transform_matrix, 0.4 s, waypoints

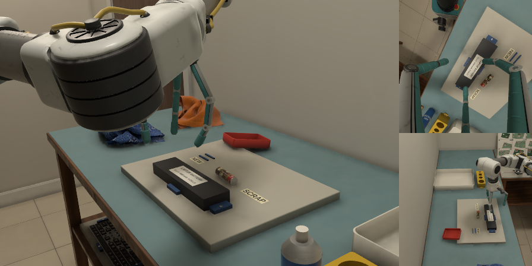R 312 -428 134, -14 5 -99, 93 -34 -15, 96, tips 0 -55 199, 47 28 200, -46 27 200. Base. Camera -209 -922 372, 73 60 -31, 62 -78 -5
matrix: 0.341 0.929 -0.140 0.312 0.940 -0.337 0.052 -0.428 0.001 -0.149 -0.989 0.134; gripper: 0.096; thumb: 0.000 -0.055 0.199; index: 0.047 0.028 0.200; middle: -0.046 0.027 0.200
base: 0.000 0.000 0.000

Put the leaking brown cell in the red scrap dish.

matrix: 0.341 0.929 -0.141 0.336 0.940 -0.337 0.053 -0.442 0.001 -0.151 -0.989 0.124; gripper: 0.063; thumb: 0.000 -0.035 0.199; index: 0.032 0.018 0.199; middle: -0.031 0.018 0.199
